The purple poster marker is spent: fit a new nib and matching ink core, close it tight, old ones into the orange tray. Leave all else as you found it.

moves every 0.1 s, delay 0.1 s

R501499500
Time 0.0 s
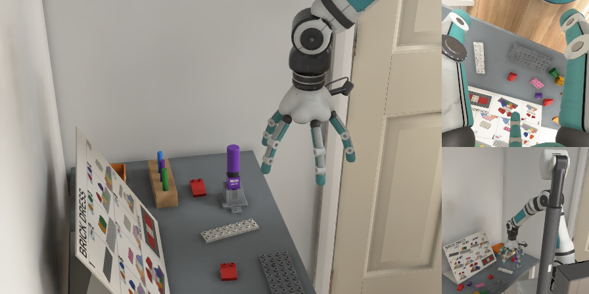C530 R541665536500600500462500407158t500410647i585472647m553573647r447573647l415472647e619538528

B503498500
B510494500
R501499502 B519488500
B528482500
B536477500
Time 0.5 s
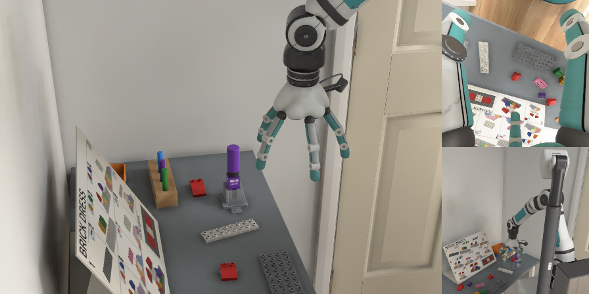C530 R538665541500600500462500407158t500410647i585472647m553573647r447573647l415472647e616538532

B542474500
B547471500
R500500500 B549470500
B548470500
B546471499
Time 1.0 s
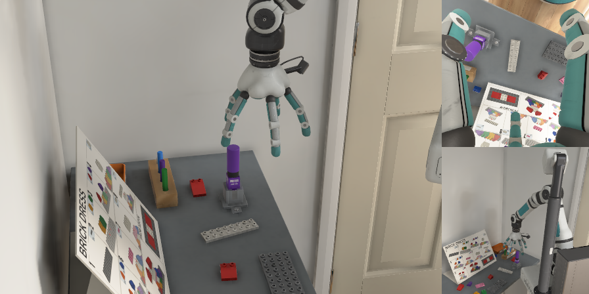C530 R520665565500600500462500407158t500410647i585472647m553573647r447573647l415472647e600538554

B542473499
B537477500
B530481500
B521487500
B511493500
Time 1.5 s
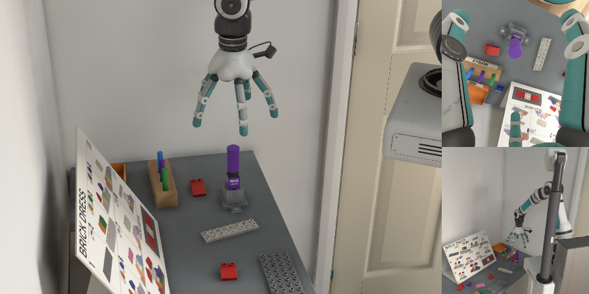C530 R506665585500600500462500407158t500410647i585472647m553573647r447573647l415472647e586538575

hold
hold
hold
hold
hold
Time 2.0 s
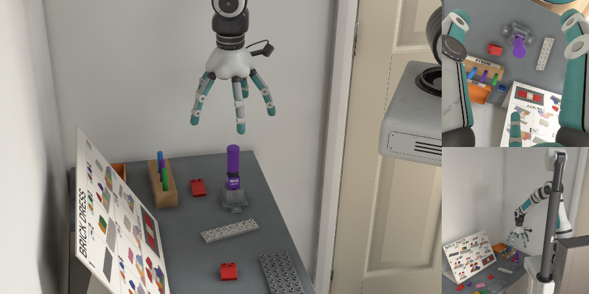C530 R506665586500600500462500407158t500410647i585472647m553573647r447573647l415472647e584538577

hold
hold
hold
R502500500500511500500t500503500i497501500m498498500r502498500l503501500
R502501500500524500500t500506500i494502500m496495500r504495500l506502500
R502502500500536500500t500509500i491503500m495492500r505492500l509503500
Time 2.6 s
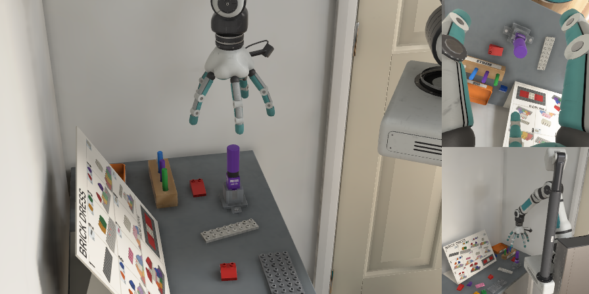C530 R505665586500600500456500410158t500411647i585472647m552572647r448572647l415472647e583538577

R503503499500546500500t500511500i490503500m494491500r506491500l510503500
R504503499500550500500t500509500i490503500m494491500r506491500l510503500
R503503499500551501500t500507500i490503500m493491500r507491500l510503500
R503503499500552501500t500505500i490503500m494491500r506491500l510504500
R503503499500552500500t500505500i490504500m493491500r507491500l510504500
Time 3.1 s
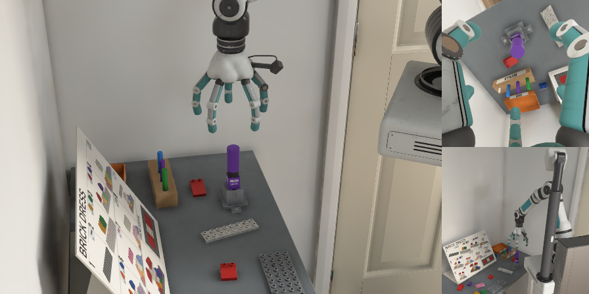C530 R506667585500600500404500472132t500425647i570477647m543560647r457560647l430477647e583538577

R503504499500551500500t500506500i490504500m494491500r507491500l510504500
R503504499500551500500t500507500i490504500m493491500r507491500l511503500
R503505499500551500500t500508500i489503500m493491500r507491500l511503500
R503506499500551500500t500509500i489503500m493491500r507491500l511503500
R503507499500544501500t500509500i489503500m493491500r507491500l511504500
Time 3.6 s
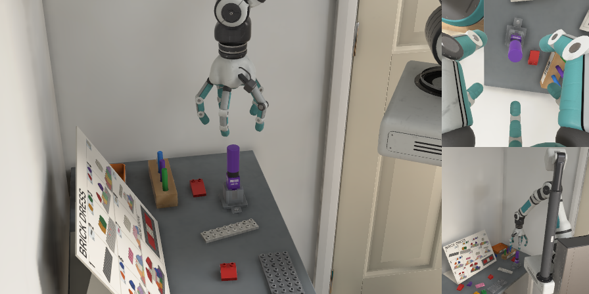C530 R507670584500600500423500563104t500434647i556482647m534546647r466546647l445482647e582538577

R502508500500532501500t500509500i489504500m493490500r507490500l511504500
R502507500500519500500t500509500i489504500m493490500r507490500l511504500
Rt500509500i488504500m493490500r507490500l512504500
Rt500510500i488504500m493490500r507490500l512504500
Rt500511500i489504500m496495500r503495500l511503500
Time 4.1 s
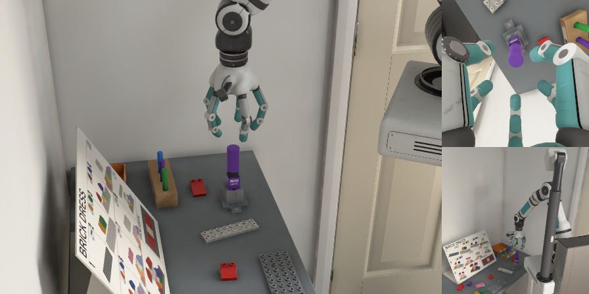C530 R508674584500600500464500593073t500448647i540487647m524533647r476533647l460487647e580539577

Rt500512499i494502499m496495499r504495499l506502499
Rt500512499i495501499m497496499r503496499l504501499
Rt500511500
R502499501t500504499i492502498m496494498r504494498l508503498
Rt500514494i478507489m486481489r514481489l523507489
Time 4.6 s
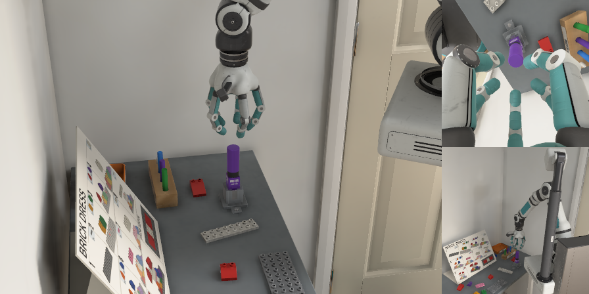C530 R508674584500600500463500593047t500467647i529490646m518525646r482525646l471490646e580539577

R502499501t500501500i501500500m500500501r500500501l500500501
Rt500503500i499501500m499498500r501498500l501500500
Rt500496503i512496505m508510505r492510505l487496505
Ri507498503
R501505501t500499501l494498502
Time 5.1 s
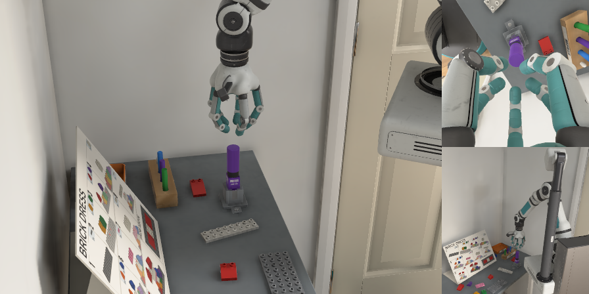C530 R508674584500600500463500593037t500471646i524492645m515520645r485520645l476492645e580539577

R501514500
R501523500
R500528500
R501529501
R502526501t500501500i499500500m499500500r501500500l502501500
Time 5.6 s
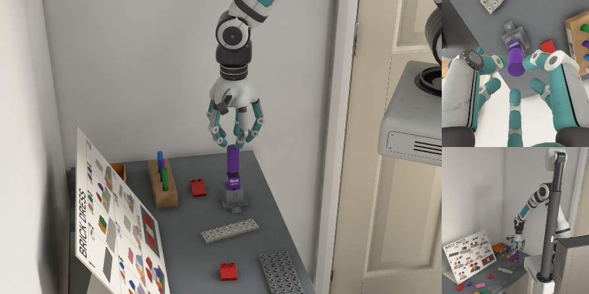C530 R508683584501600500463500593044t500470646i528491647m518524646r482524646l472491647e574543578

R502521501t500505500i495501500m497497500r503497500l505502500
R501515500
R501508500t500505500i495502500l505502500
Rt500505500i495502500m498497500r502497500l505502500
Rt500504500i495502500m498497500r502497500l505501500
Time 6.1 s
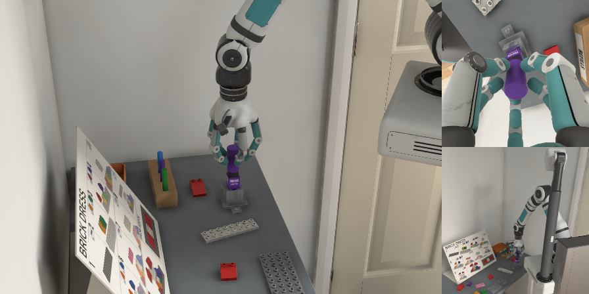C530 R508694584500600500463500593036t500475646i524492647m515521646r485521646l476492647e566548578

Rt500505500i495502500m498497500r502497500l505501500
Rt500505500i495502500m498497500r502497500l505502500
Rt500505500i500500499m498497500r502497500l505502499
Rt500499500i500500499m499498500r502497500l501500499
Rt500502499i496501498r501499499l503501498
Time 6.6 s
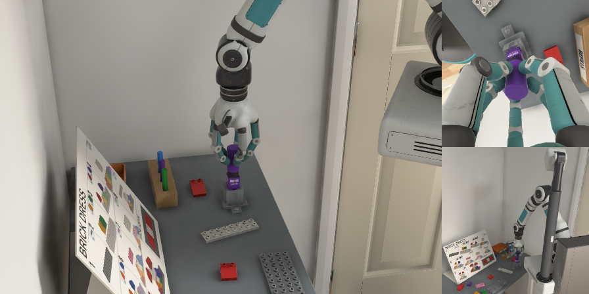C530 R508694584500600500463500593027t500481647i521494647m513518647r487518647l481494648e567548578

Rt500510494i483505492m492489493r507490493l515505492
Rt500520489i473509484m485480485r514481486l526509484
Rt500524485i467511477m481474479r518475480l532510477
R501496501
R501492501
R501489501
R501490501i469510478
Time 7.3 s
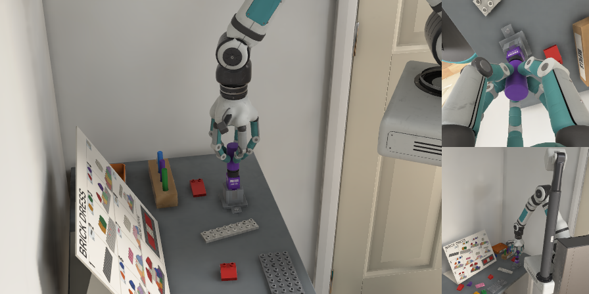C530 R508692584500600500463500593023t500483646i518494646m512517646r488516645l483495646e567547578

R501491501
R501492501
hold
hold
hold
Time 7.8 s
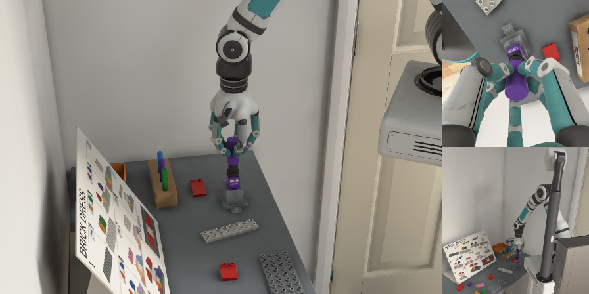C530 R508689584500600500463500593023t500483646i518494646m512517646r488516645l483495646e570545578

R501492501
R501483501
R501472500i469509478m481475479r519477480
R500466499
R496473495
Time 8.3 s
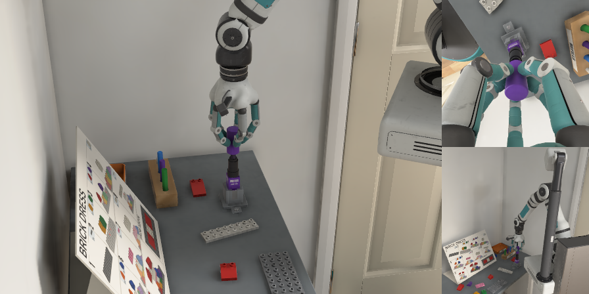C530 R507678584500600500463500593023t500483646i518494646m512517646r488516645l483495646e577541577

R491489491
R486511486
R482528482
R479538480
R478541479
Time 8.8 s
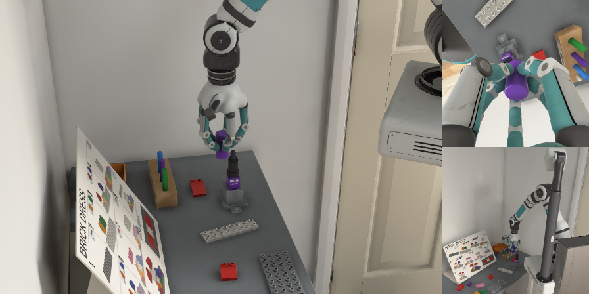C530 R500684577501600501463500593023t500483646i518494646m512517646r488516645l483495646e571545575

R480543480
R482544482
R488543488
R494540494
R498531498
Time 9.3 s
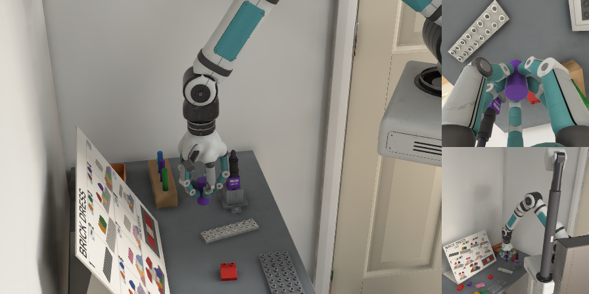C530 R490708568501600501463500593023t500483646i518494646m512517646r488516645l483495646e552561570

R500520499t500517490i476508485m485481485r515482486l524507485
R501510500t500506497i491503496m494493496r505493496l509503496
R501504501t500499500i500499500m500500501r500500501l499500500
Rm501500500r500501500
Ri500500499m500500499
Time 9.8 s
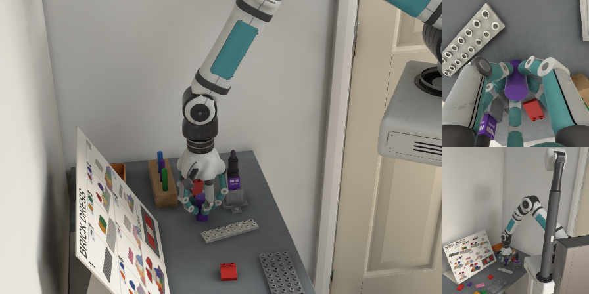C530 R490716567500600500463500593026t500481646i520494647m513518647r487517646l481494647e547568570

Rt500500499i500500499m500500499r500501499l500500499
Rt500498499i502500499m501502499r498502499l498499499
Rt500492500i507498500m504506500r495506500l492497500
Rt500488500i510497500m506509500r493509501l489496500
Rt500492500i507498500m504506500r496506501l492497500
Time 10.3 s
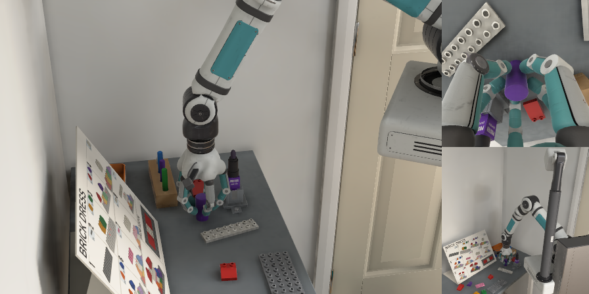C530 R490716567500600500463500593035t500476646i524492646m516521646r485521645l477493646e547569570

Rt500497500m501503500
R501495500m499499500r501499500l499500500
R501487500
R502474501
R503460502500501500500
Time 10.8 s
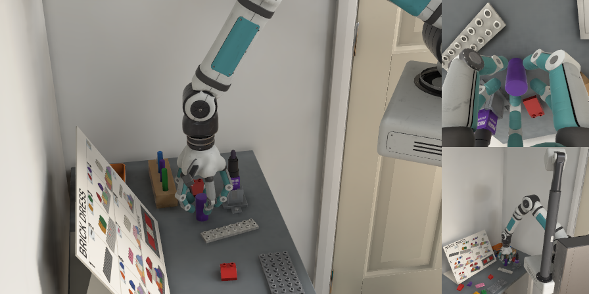C530 R490713567500600500463500593044t500470646i529491646m518525646r482524646l471491646e548567570

R508451507500505500500t500502500i498500500r501498500l502501500
R516449515500510500500t500505500i494502500m497496500r503496500l505502500
R524452522500515500500t500508500i491503500m495493500l508503500
R529457527500518500500t500504500i496501500l504501500
R529467528500519500500t500504500i495501500m498497500r503497500l504501500
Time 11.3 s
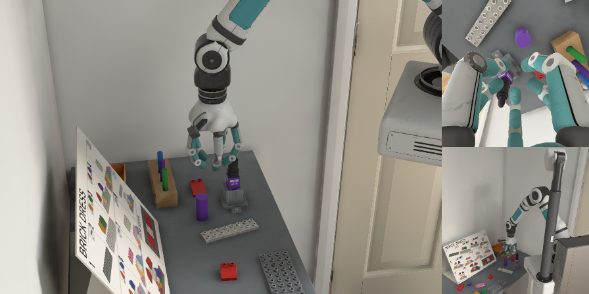C530 R498687574500600500480500598034t500476646i523493647m515520646r485521646l476493646e563550573

R526480524500517499500t500503500i497501500m498497500r503497500l504501500
R519497518500512499500r502497500
R511517510500506500500t500503499i494502498m497495498r503495498l506502498
R505527504500502500500t500500501i499500500m500500501r500499500l501500500
R502525501t500503501i497501501m499498501r502498501l503501501
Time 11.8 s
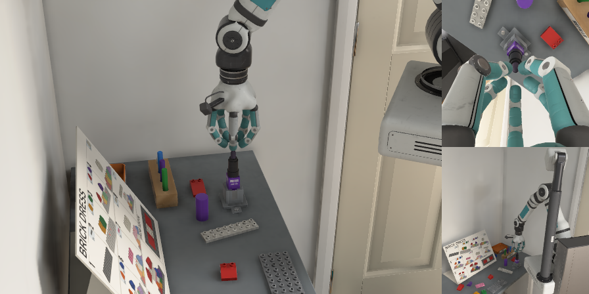C530 R508686584500600500502500600024t500480646i518494646m511516645r488516646l482494646e573543578

R501516501t500503501i497501501m498498501r502498501l503501501
Rt500505500i496502500m497496500r502497500l504501500
Rt500506500i494502500m497496500r503495500l506502500
Rt500505500i495502500m497496500r503496500l505502500
Rt500505500i495502500m497496500r503496500l505502500
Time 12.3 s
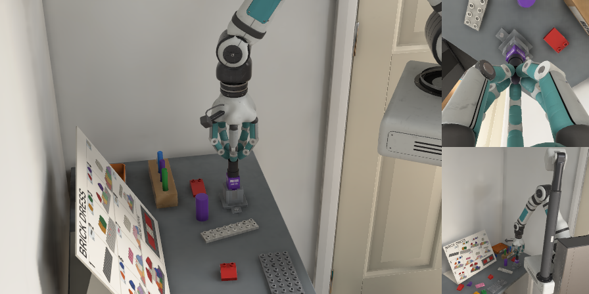C530 R508691584500600500503500600015t500486647i514496647m509513647r490513647l486496647e568547578

Rt500504500i499500500m497495500r503495500l506502500
Rt500501500i499500499m498497500r503495500l504501500
Rt500500499m500499499r504495500l501500499
Rt500509495i487504493m493491493r506492494l511503493
Rt500517490i478507486m487483486r511485486l521507485
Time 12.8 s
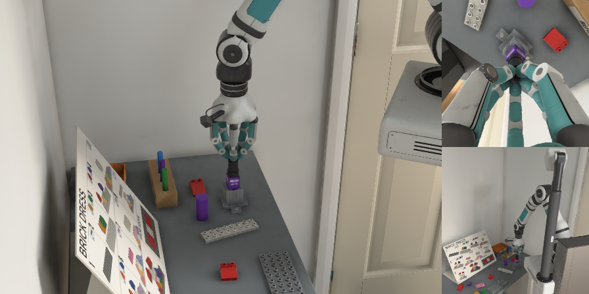C530 R508691584500600500502500600009t500487648i513496648m508510648r493509648l489496648e568547578

R501500500t500518490i477508485m486482486r512484485l522507485
Rt500515491i479507486m487483487r511485487l520506486
Rt500515491i479506486m488482486r511484487l521506486
R501495501i478506486m487482486r512484486l522506485
R501491501i478507485m487481485r512483486
R501489501t500516490i476507484m486480484r513482485l523507484
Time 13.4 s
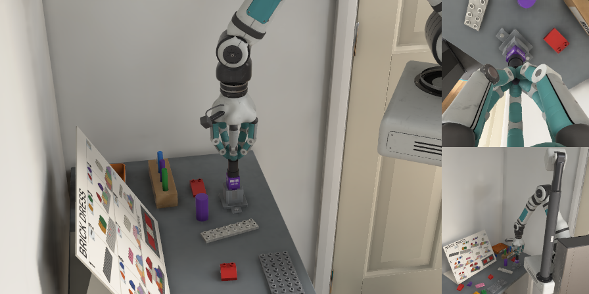C530 R507691584500600500502500600005t500490646i511497647m506509647r494508646l490497647e568546578

R501490500i476507483r513482484l524507483
R501493500t500517489m486480483
Ri475508482r514481483l525507482
Rm485479483
Rt500518488i474508481m485479482l526507481
Rm485478481r515480481l526508480
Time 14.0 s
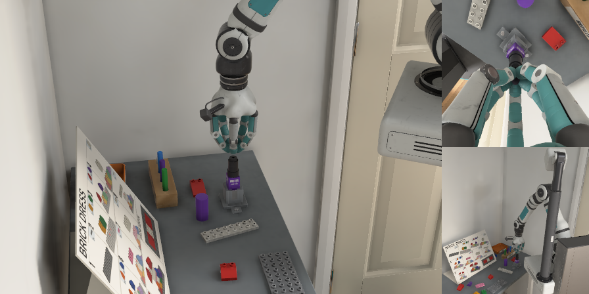C530 R507687584500600500502500600005t500490646i511497647m506509646r494508646l490497647e571545578

R496499501500496501500t500519488i473508480
R488500502500490501500
R475502503501480502500
R463504503501471504500
R455505503502463505500
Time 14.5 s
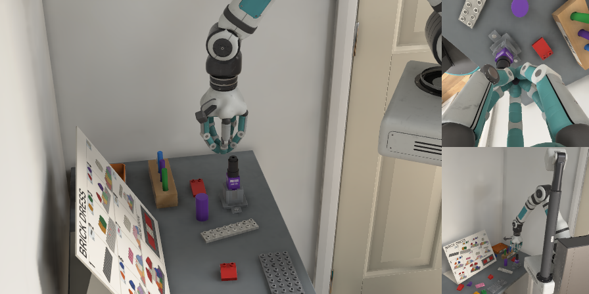C530 R499688585498600501481499598004t500490646i511497647m506508646r494508646l491497646e568547578

R450505504503459506500
R448505505504458506500
R448505505505458506500
R448505505506458506500
R448505504507458506500
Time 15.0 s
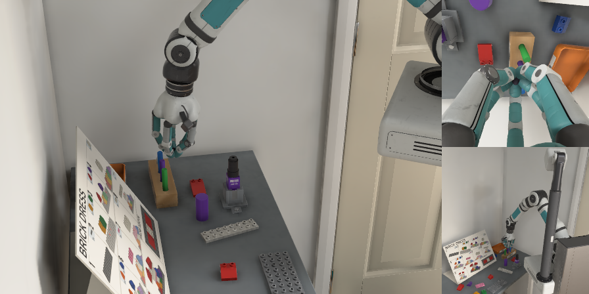C530 R471692587487599502419489557005t500490646i511497647m506508646r494509646l491497646e555559579

R448505504508458506500
R448505504508458506500
R448505505509459506500
R449506505510460506500
R457514504509465505500
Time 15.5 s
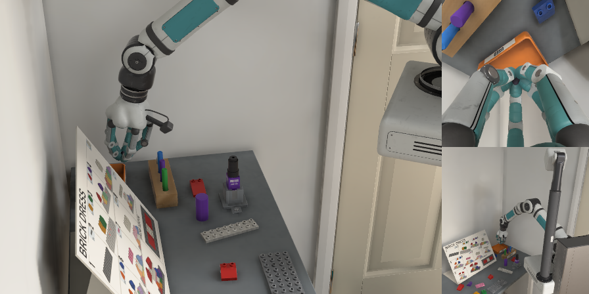C530 R441695589476597502405477481004t500490646i511497647m506509646r494509646l491497646e542576580

R467523503508473504500
R481524502505485503500
R494519501502494502500
R500509500
hold
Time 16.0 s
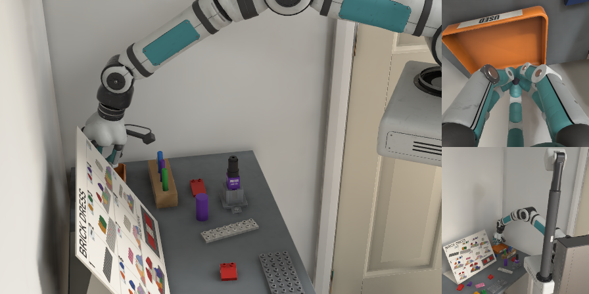C530 R428706590471596503418477448004t500490646i511497647m506509646r494509646l491497646e535594581

R501499500
hold
hold
R498503500
R494509500
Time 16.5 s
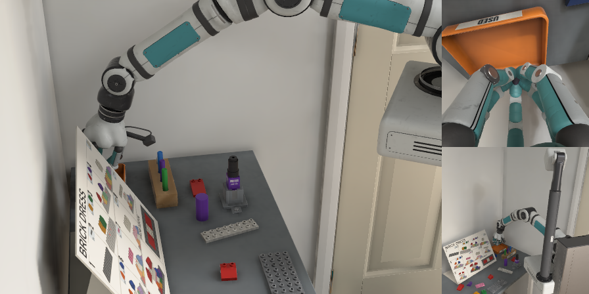C530 R428706590471596503418476448004t500490646i511497647m506509646r494509646l491497646e535595581

R494518500
R496524500
R499522500
R501516500t500515491i477506485m488482486r512482486l521507486
R501509500t500506497i491502495m495493495r505493495l509503495
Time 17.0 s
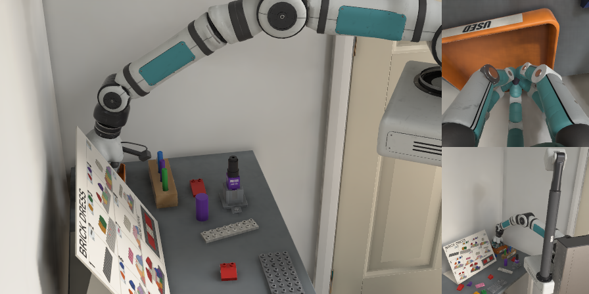C530 R425717589471596503418477448004t500490646i511497647m506509646r494509646l491497646e532606581

R502505500t500499500i501500500m500501500r500501500l499500500
hold
R501499501m500500499r500500499
R501499501t500500499i500500499m500500499r500500499l500500499
Rt500498499i502499499m501501499r499501499l498499499
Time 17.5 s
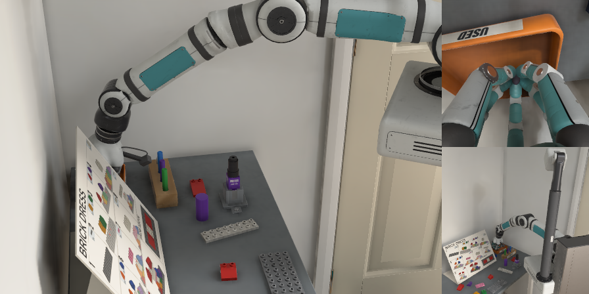C530 R425719589471596503418476448010t500488647i513497647m508511647r493511647l488497647e532608581

Rt500493499i506498499m504504499r496505499l494498499
Rt500491499i508497499m505507499r494507499l491497499
Rt500493500i505498500m504505500r496505500l493497500
Rt500497501m502503501r498502501l496498501
Rt500499501i501499501m501501501r498502501
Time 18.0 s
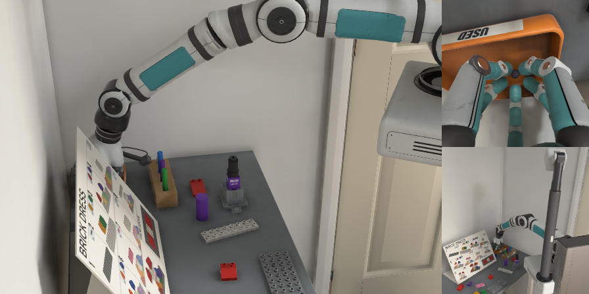C530 R425719589471596503418476448025t500480646i519494646m512516646r488516645l481494646e532608581

R502497500t500504498i494502497m496495497r503495497l506502497
R501490500t500509496i487504494m492489494r507490494l513504494
R503480500499502500500t500506497i491503496m495493496r505493496l509503496
R509467500497509499500r503497499l504502498
R517459500494519499500i500500501
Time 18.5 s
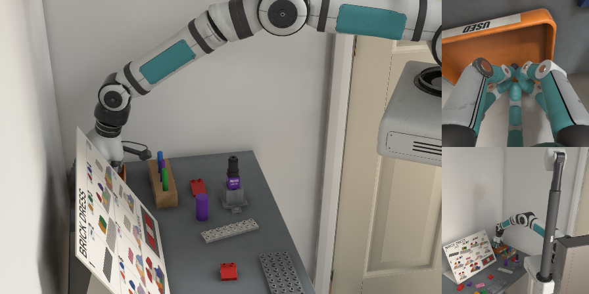C530 R426714589471596502416476451010t500486643i511496643m507510643r492510642l489496642e533605580

R528465499491532498500t500497501i504499501m502503501r498503501l496499501
R537476498488543497500t500491503i509497503m506508503r495507503l490497503
R540484497487548497500t500489503i513496503m508510504r493510504l487496504
R541486498488549497500t500491502r494508503
R541487498488549496500m504505502
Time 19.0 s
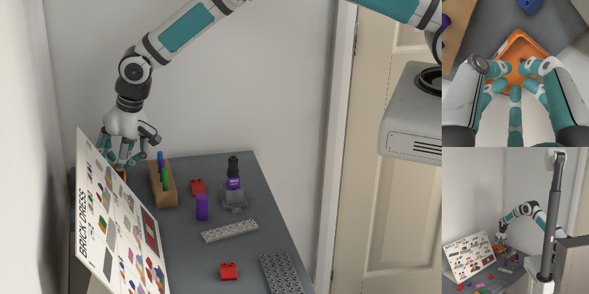C530 R443699588476597502405476522028t500477646i520493646m513517646r488517646l479493645e540581580

R540487498489550496500
R540487498490550496500r499501500
R541487498491550497500
R541487498491550497500
R541487498492550496500
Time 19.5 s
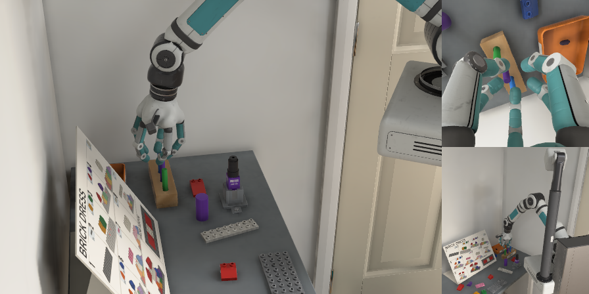C530 R465693587484599502462492592035t500474646i525492646m515521647r485521646l476492646e550564579

R540487498493550496500
R540487498494550496500
R540487498495550496500
R540487498495550496500
R541488498496551496500
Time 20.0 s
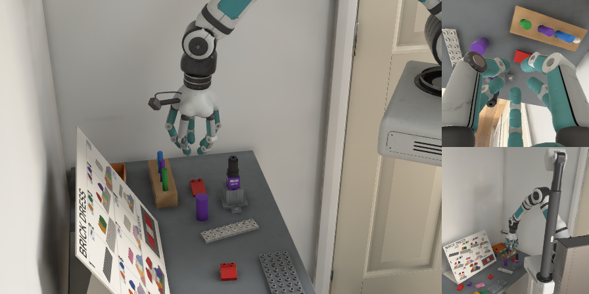C530 R487686585492600501552503585036t500474646i525492646m515521647r485521646l476492646e562552579

R541489498497551496500
R538495498498547496500
R531509498498539496500
R521522499499527497500
R511529500500513498500
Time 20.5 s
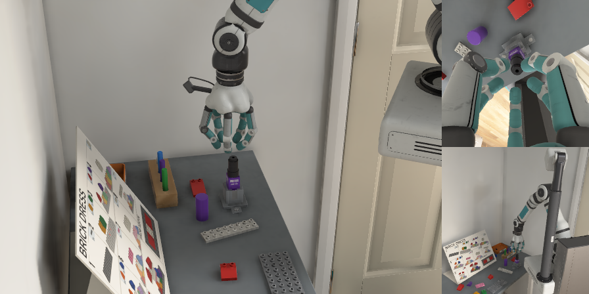C530 R506686584499600500598501518036t500474646i525492646m515521647r485521646l476492646e571544578

R504528500500504500500t500502500i498501500m498498500r501498500l502501500
R501523500t500505500i496501500m497496500r503496500l505501500
R501515500i496501500m496496500
R502507501t500505500i495501500m496495500r503496500l505501500
Rt500505500i495501500m496495500r503496500l505502500
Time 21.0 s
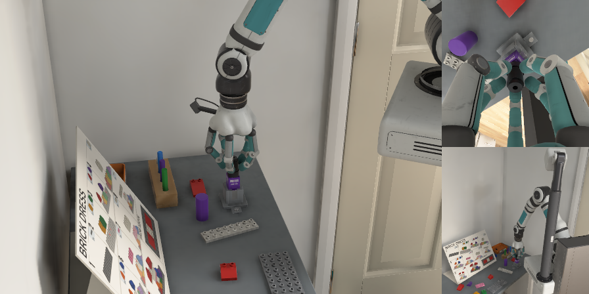C530 R507699584500600500599500511027t500479646i522493646m512517647r487518647l479493647e563550579

R501499500500500500500i495502500m497495499r503496500l505502500
Rt500505500i495502500m497495499r503496500l505502500
Rt500499500i495502500m499499500r503496500l505502500
R501499501t500502499i498501499m498497499r502498499l503501499
Rt500509495i489504494m492489493r507490493l512504493
Rt500516491i481506487m487482486r512483487l520506486
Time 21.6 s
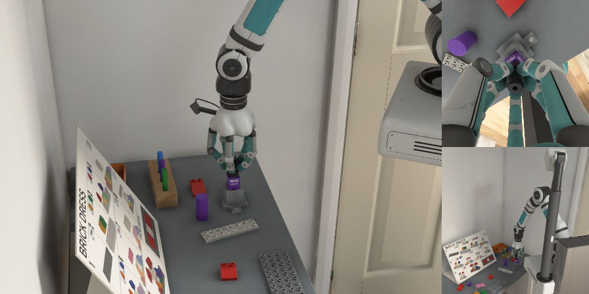C530 R507699584500600500599500511020t500481647i517495648m510514648r490514648l484495648e563551579

Rt500518490i477508484m485479483r514480484l524508483
hold
R501498500500498500500t500518489i477508484m485478482r514479483l525508482
R501498500500492500500t500518489r514478483l526508482
R501498500500481500500
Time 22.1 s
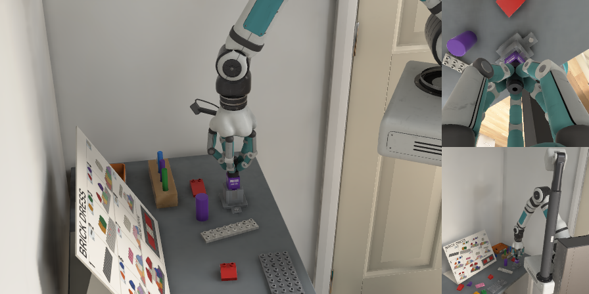C530 R507699584500600500599500514016t500483646i515495646m508513646r491513646l485495646e563551579

R501498500500465500500l525509482
R501498500500454500500i476506484m487476482l525511482
R501498500500449500500i476503484m490475482r517482483l523515482
R501498500500448500500i476501484m492473482r519483483l522518482
R502497500500448500500i475500484m493473482r520484483l522519482
